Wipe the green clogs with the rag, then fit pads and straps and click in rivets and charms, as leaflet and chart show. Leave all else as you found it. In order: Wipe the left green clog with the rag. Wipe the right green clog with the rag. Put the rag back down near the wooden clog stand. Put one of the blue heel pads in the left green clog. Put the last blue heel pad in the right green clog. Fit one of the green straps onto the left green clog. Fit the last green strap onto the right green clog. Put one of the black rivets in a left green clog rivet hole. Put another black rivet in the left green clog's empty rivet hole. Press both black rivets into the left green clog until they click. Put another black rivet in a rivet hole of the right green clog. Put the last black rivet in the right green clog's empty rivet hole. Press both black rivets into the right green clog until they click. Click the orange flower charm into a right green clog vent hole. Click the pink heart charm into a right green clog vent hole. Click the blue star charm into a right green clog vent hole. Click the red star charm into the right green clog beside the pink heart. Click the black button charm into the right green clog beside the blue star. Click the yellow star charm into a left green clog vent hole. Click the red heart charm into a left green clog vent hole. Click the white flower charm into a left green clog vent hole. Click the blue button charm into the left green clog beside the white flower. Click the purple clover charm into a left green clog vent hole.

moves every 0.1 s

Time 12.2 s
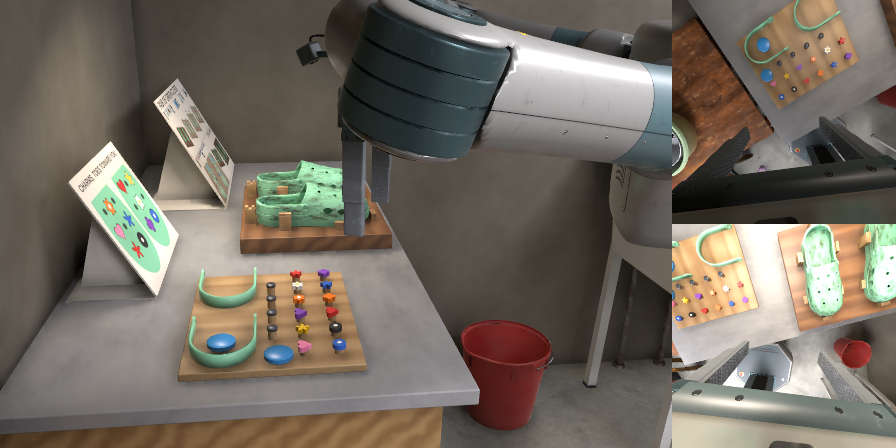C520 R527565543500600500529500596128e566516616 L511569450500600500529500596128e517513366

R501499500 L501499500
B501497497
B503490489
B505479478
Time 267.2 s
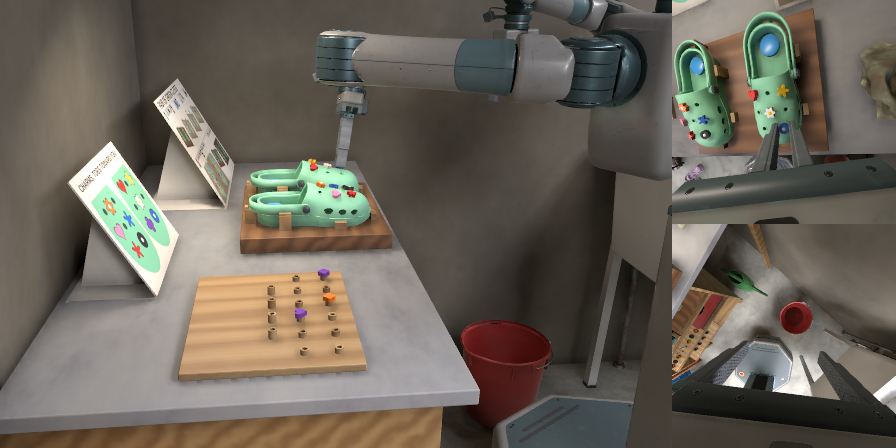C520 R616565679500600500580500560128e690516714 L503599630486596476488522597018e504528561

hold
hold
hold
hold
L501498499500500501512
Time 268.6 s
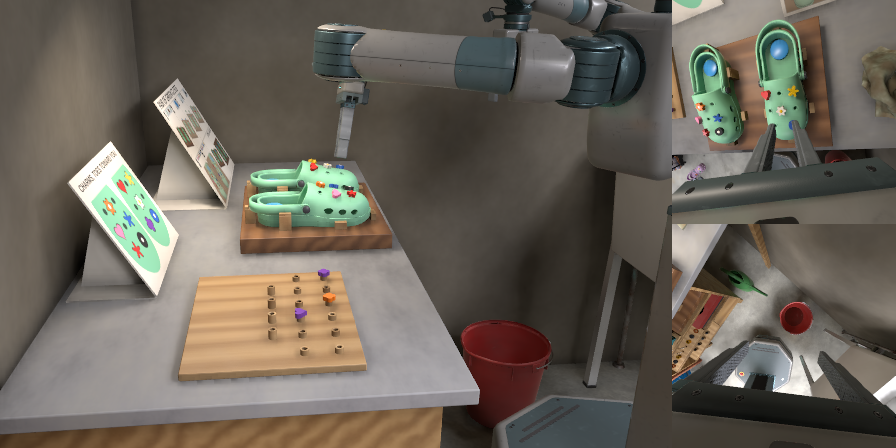C520 R616565679500600500580500560128e690515714 L503591625486596478489521597030e503524555

L497474442503500498500e494491439
L496480437503500498500e497494434
L496485435503499497500
L496490433503499497500
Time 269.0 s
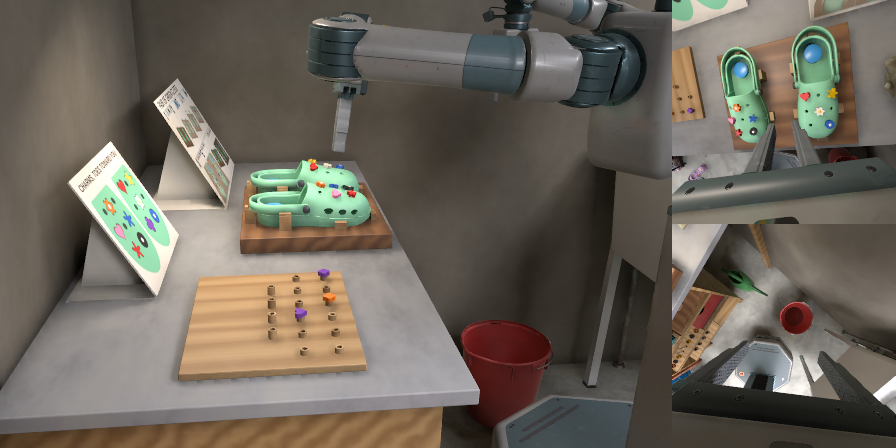C520 R616565678500600500580500560128e691515714 L502584605487598482489517598030e502522532

L497493433503500497500
L497496432503500497500
L497498433503500497500
L496501433503500497500
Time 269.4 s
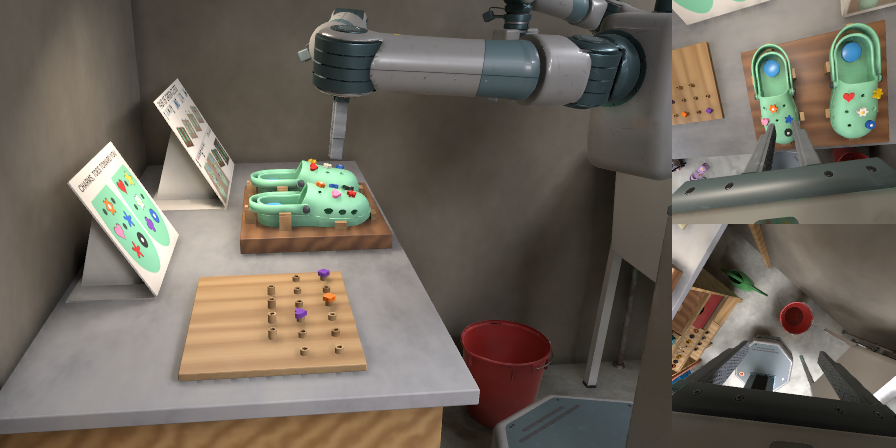C520 R615565678500600500580500560128e691515714 L500582582491599486489513599030e506525506

L496504433503500498500
L496507434503500498500
L497509434503499498500
L497512435503499497500
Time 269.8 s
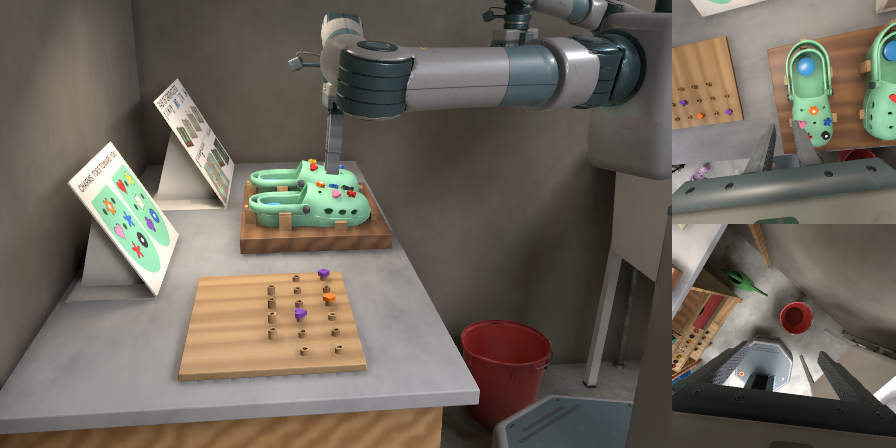C520 R615565678500600500580500560128e691515714 L498585559493599491490509599030e516529482

L497515435503500497500e541514442
L497520436503500498500e543515446
L497524438503500498500e544514450
L497529441503500498500e544513455
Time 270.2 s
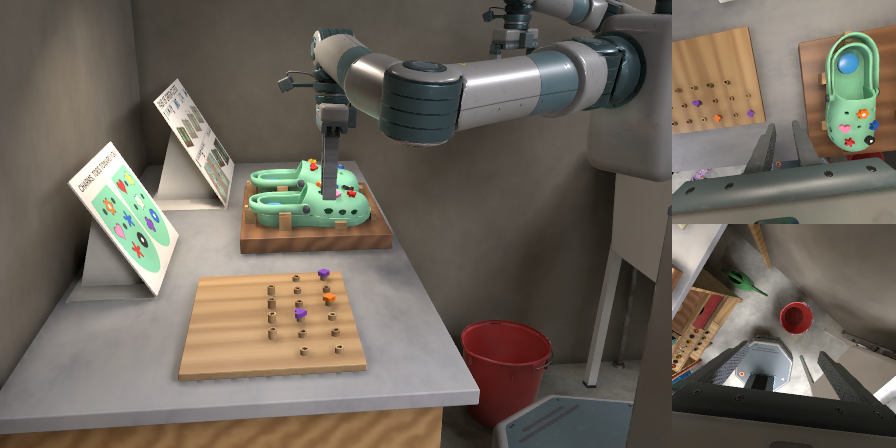C520 R615565678500600500580500560128e691516714 L497591538497600495490505599030e531534463

L497534444503500498500e542511461
L497539451503500498500e535509471
L498541459e529507477
L498537470502500500500
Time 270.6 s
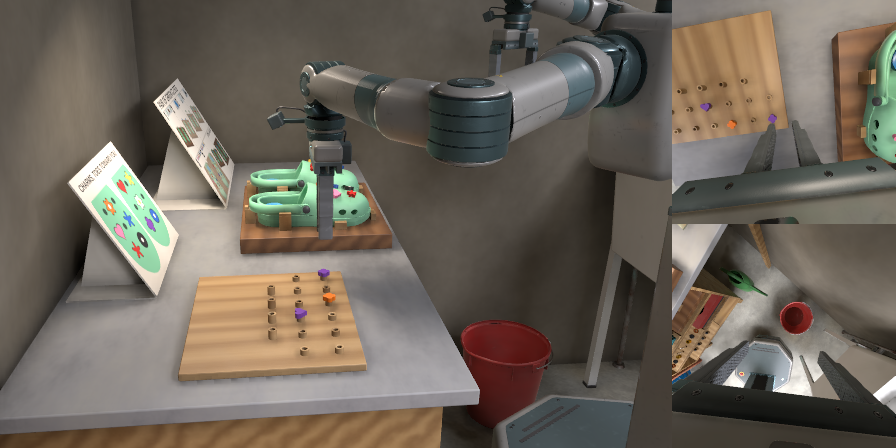C520 R616565678500600500580500560128e691515714 L495604520500600499490501599030e544537451

L500530478501500500500
L500518487
hold
hold
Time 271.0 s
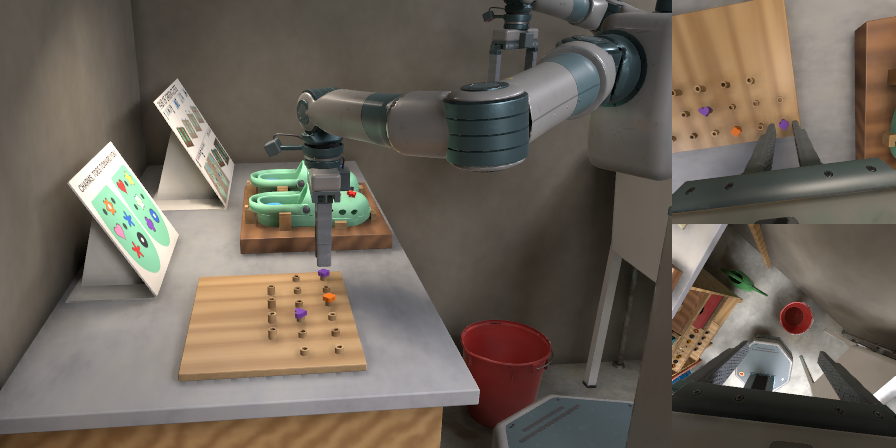C520 R616565678500600500580500560128e691516714 L495612515500600500490500599030e548538448

hold
hold
L502505500
L503511501501500500500
L503515501
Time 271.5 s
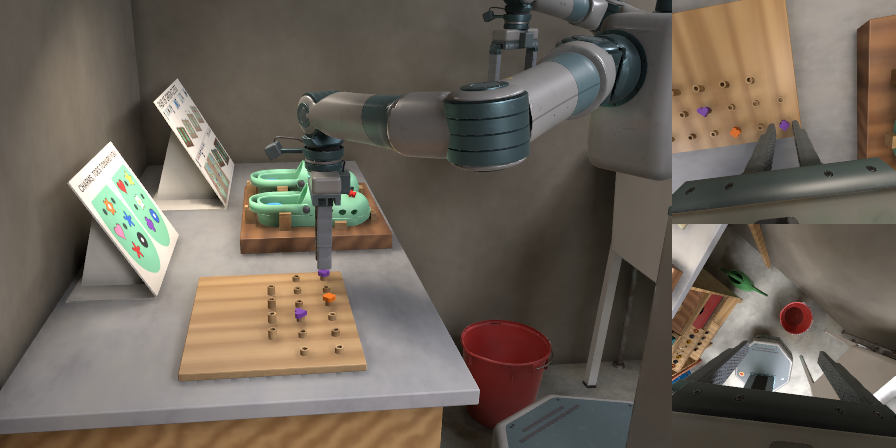C520 R616565678500600500580500560128e690516714 L495614515500600500490500599030e548538448

L502513500
L502508500
hold
L501500500
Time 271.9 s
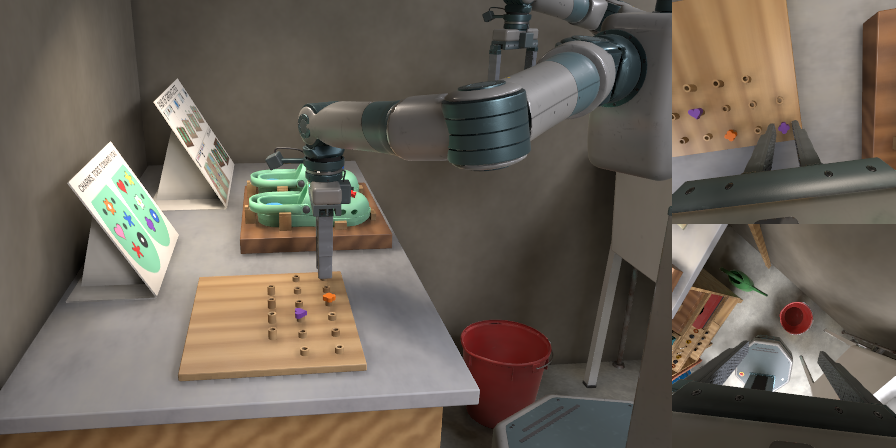C520 R615565678500600500580500560128e690516714 L496618515500600500490500599030e548537448

L501499500
hold
hold
L501499500500500500470
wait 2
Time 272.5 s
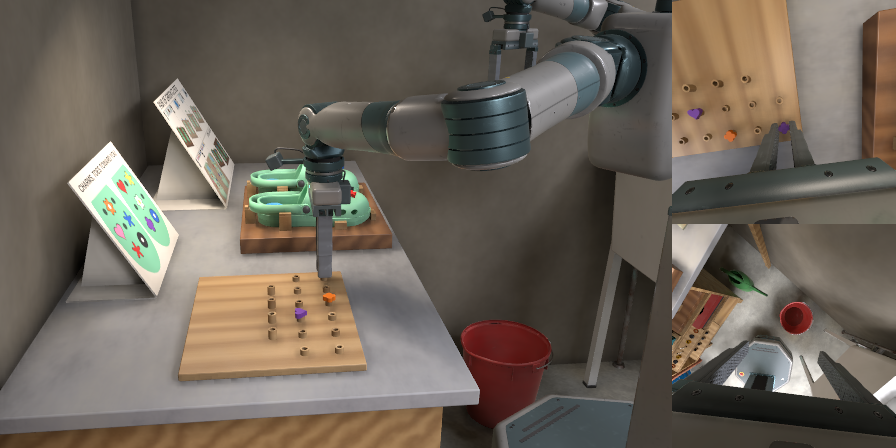C520 R615565678500600500580500560128e691516714 L495618515500600500490500599020e548537449

hold
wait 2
L502494500
L503487501e500502500
L508480507e500503500
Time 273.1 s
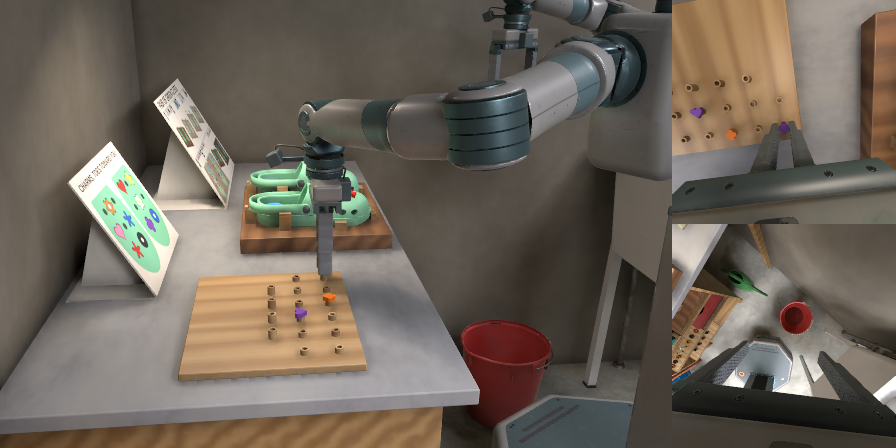C520 R615565678500600500580500560128e691516714 L496616515500600500490500599019e548537448

L517476517501500501500
L524474529502500501500
L528472540502500502500
L528471549503500501500e478498517
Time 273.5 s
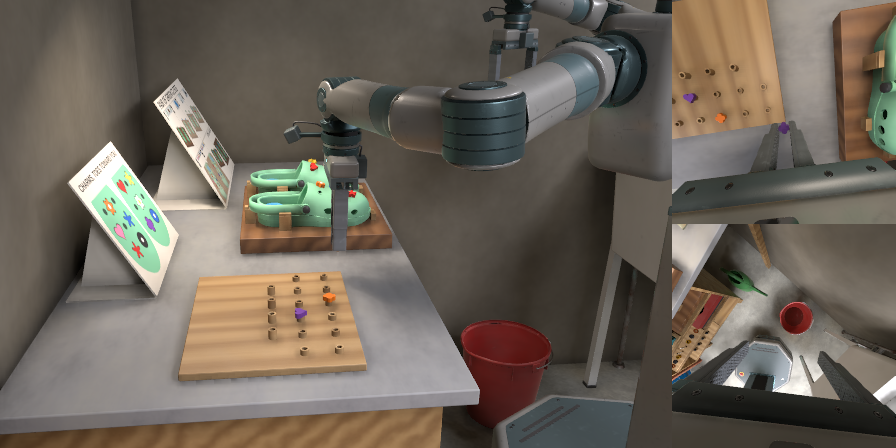C520 R616565678500600500580500560128e690516714 L503607525498600502490498599019e547538449

L525471555503500502500e472498521
L521473559504500502500e466498528
L517474561504500502500
L515475562505500502500
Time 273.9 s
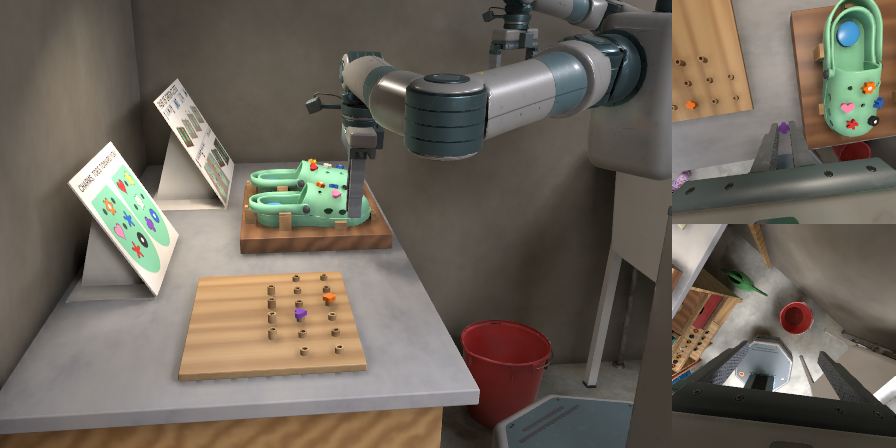C520 R615565678500600500580500560128e690515714 L510598545495600506490494599019e536537458

L513476563505500503500
L511478564505500503500
L509479565505500503500
L507481565505500503500
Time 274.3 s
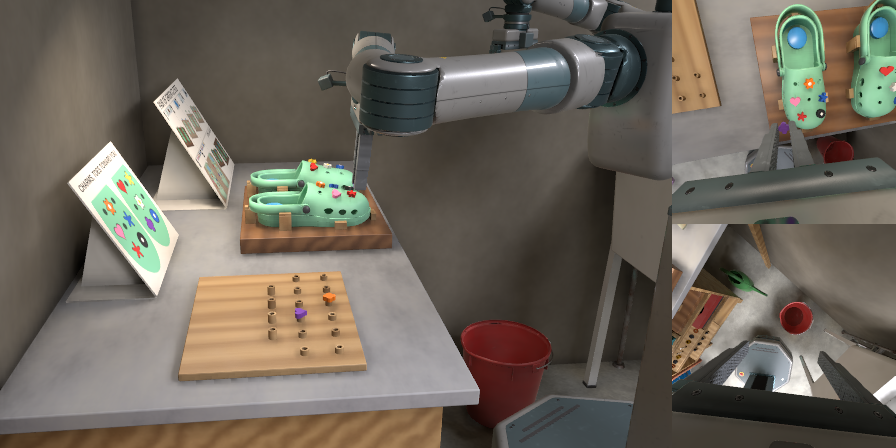C520 R615565679500600500580500560128e690515714 L513591567492599511490489599019e523532473

L505483566505500503500
L502485566504501503500
L500487567504501503500
L497491567504500503500
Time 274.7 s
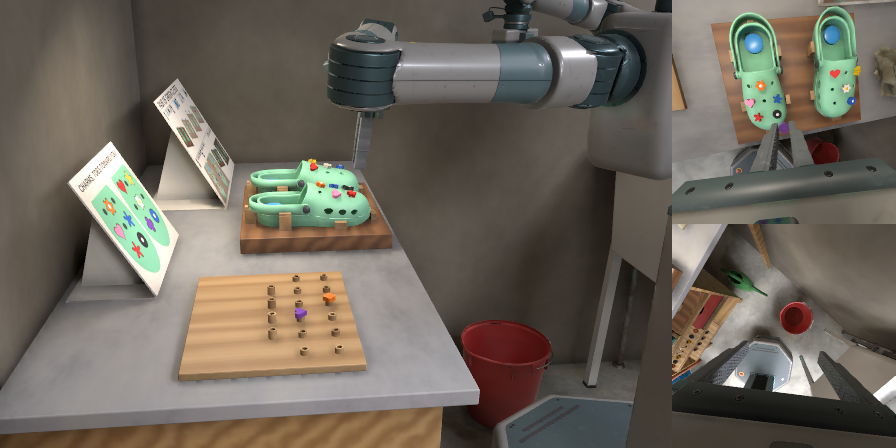C520 R615565679500600500580500560128e690515714 L513587589489598515491484598019e511527493

L493495567505500504500e479489560
L489502564e483490557
L484509558504500503500
L482513547
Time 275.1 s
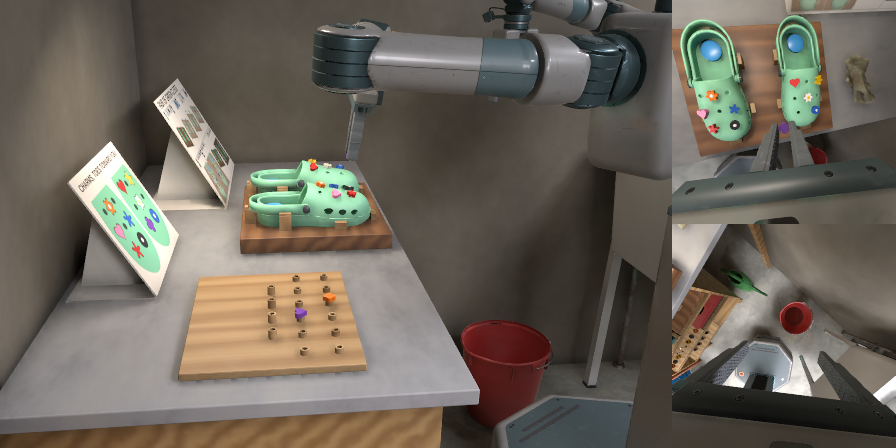C520 R616565679500600500580500560128e690515714 L508588611486597518491480598019e505523513

L483515535503500502500
L487512522
hold
L498502503501500501500
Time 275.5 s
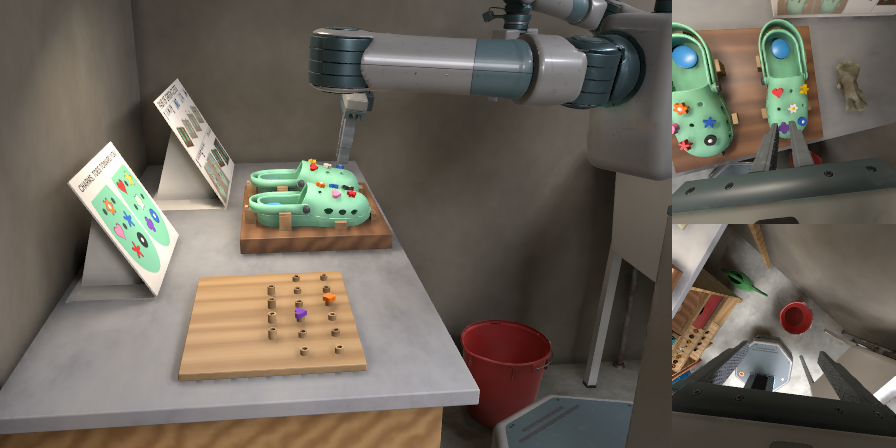C520 R615565679500600500580500560128e690515714 L504592619485597520491478597019e503525520

hold
L501499499
hold
L501500499
L502506500
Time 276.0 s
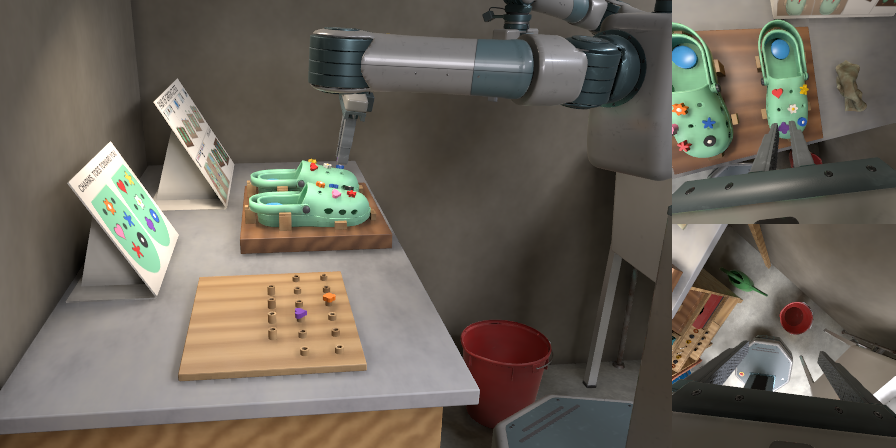C520 R616565679500600500580500560128e690515714 L504592619484597521491478597019e503525520

L504512501
L504515502
L502515503
L501512503
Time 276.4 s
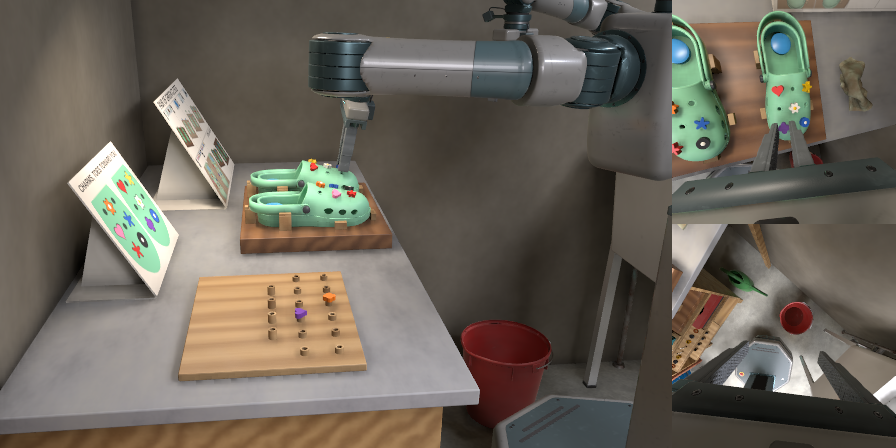C520 R616565679500600500580500560128e690515714 L504597619484597520491478597019e503527521

L500510502
L500509502
L499508502
L499508501
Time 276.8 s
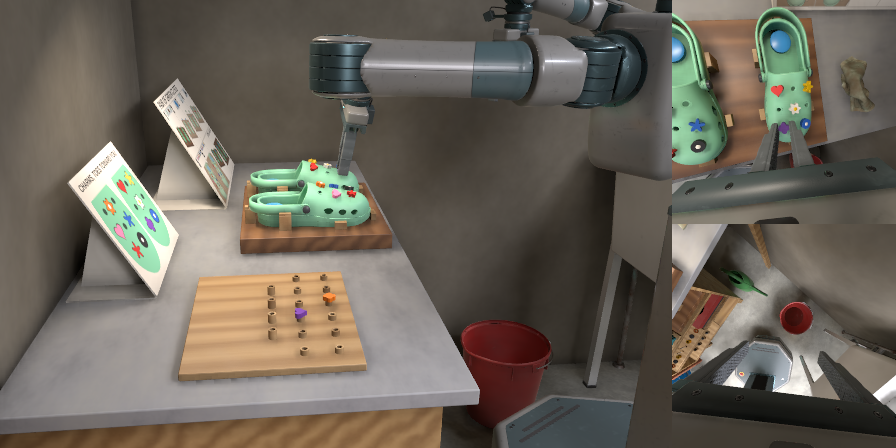C520 R616565678500600500580500560128e690515714 L504599620484596521491478597019e503528522

hold
hold
hold
L501502500
L501498499
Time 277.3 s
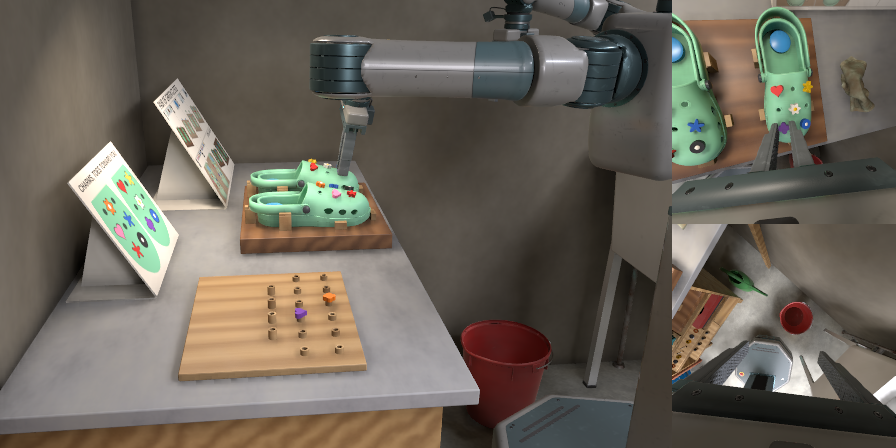C520 R616565678500600500580500560128e690516714 L504600620484596521492478597019e503528522

L502497498
hold
hold
L502497499
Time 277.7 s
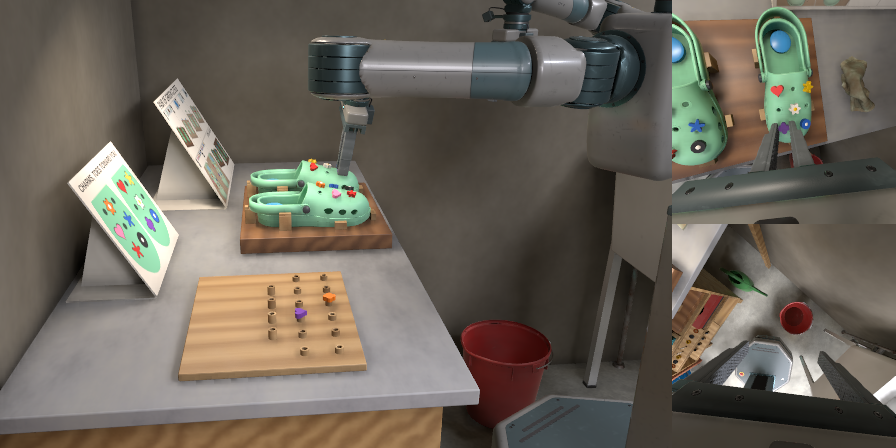C520 R615565679500600500580500560128e690515714 L504599620484597521492478597019e503528521

hold
hold
L502498500500500500511
hold
hold
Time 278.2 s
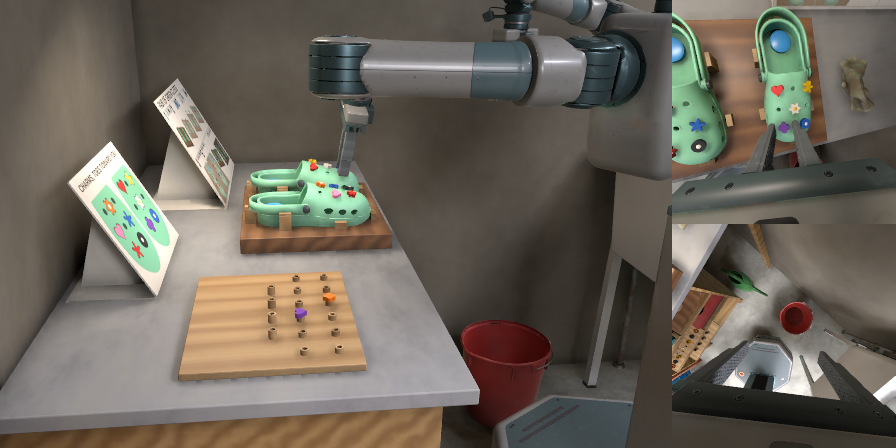C520 R616565678500600500580500560128e690515714 L504599620484597521491478597030e503528521

hold
L501494499
L502486497499500500500
L503474496498500499500e500488502
L504462496495500497500e500481509
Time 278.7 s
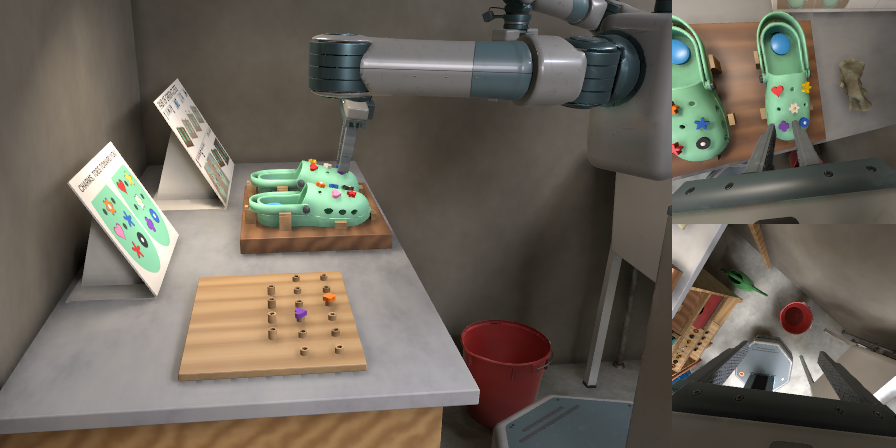C520 R615565679500600500580500560128e690515714 L505595619485597520491478597030e503526521

L507453497493500495500e500477515
L512446498491500494500e500475521
L523446500491500493500e501473526
L535450501491500493500e501474529
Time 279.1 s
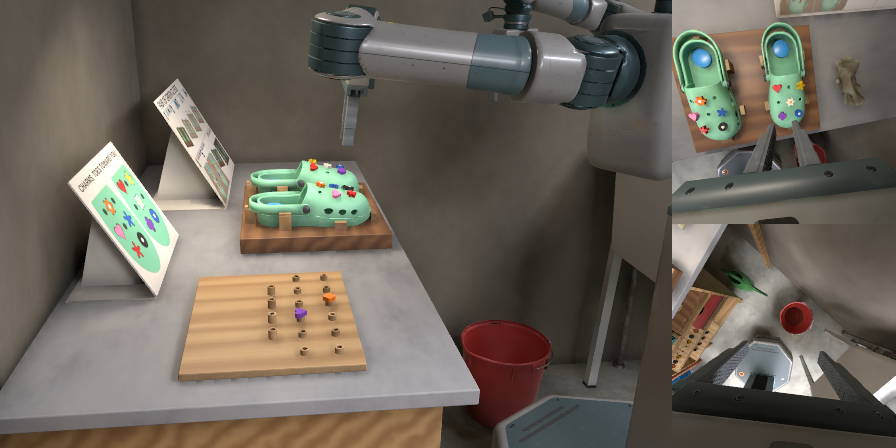C520 R615565679500600500580500560128e690515714 L508579618491599512490487599030e503518526

L545459501492500494500
L548466502492500495500
L544474502494500495500
L536479502495500496500
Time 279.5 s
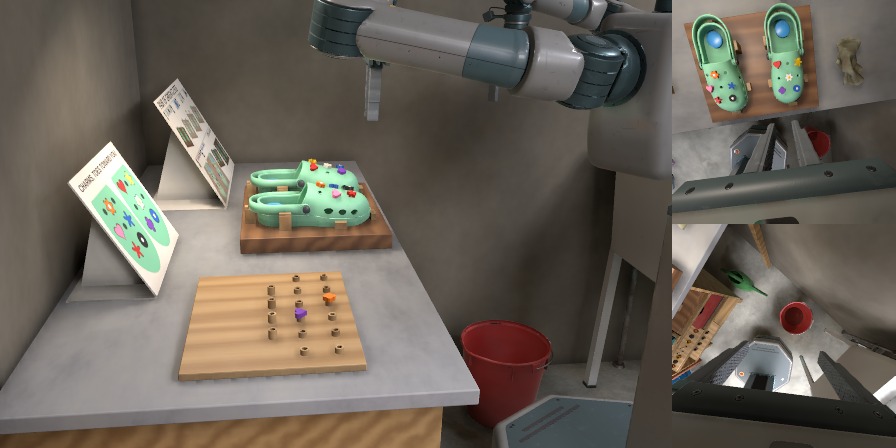C520 R616565679500600500580500560128e690515714 L523566619497600503490497599030e504511535

L525486501
L514492500
L506496499499500499500
hold
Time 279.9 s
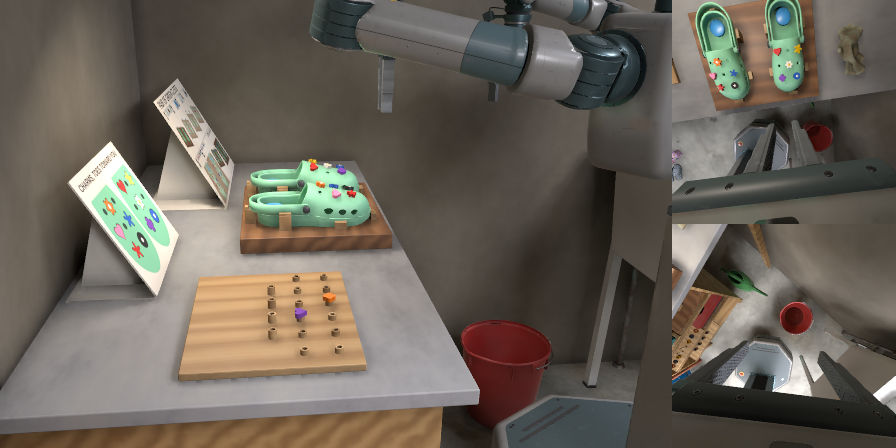C520 R616565679500600500580500560128e690515714 L529563619500600500490500599030e504508539

hold
hold
hold
hold
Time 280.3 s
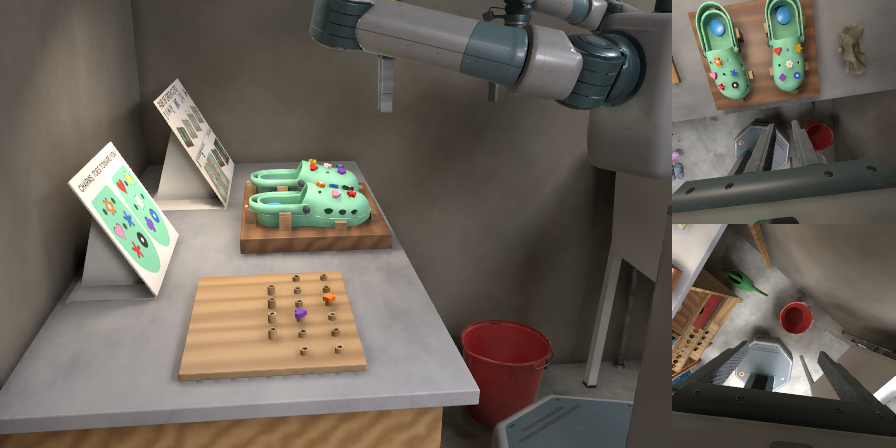C520 R616565679500600500580500560128e690515714 L529563619500600500490500599030e504508539

hold
hold
hold
hold
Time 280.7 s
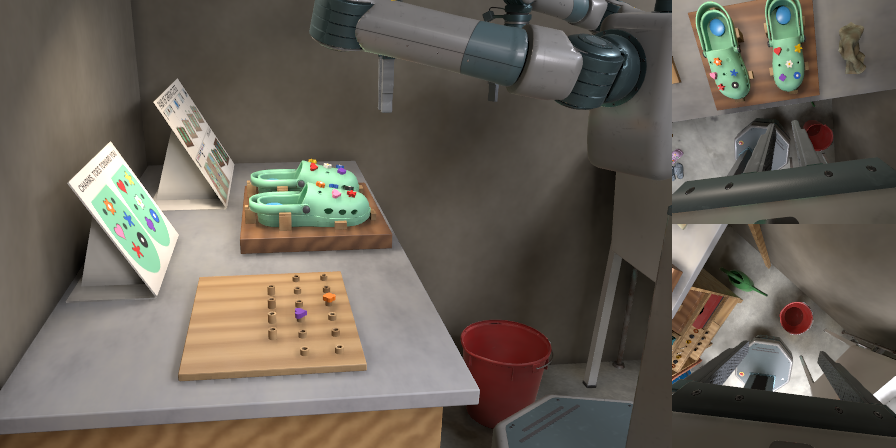C520 R616565679500600500580500560128e690515714 L529563619500600500490500599030e504508539

done
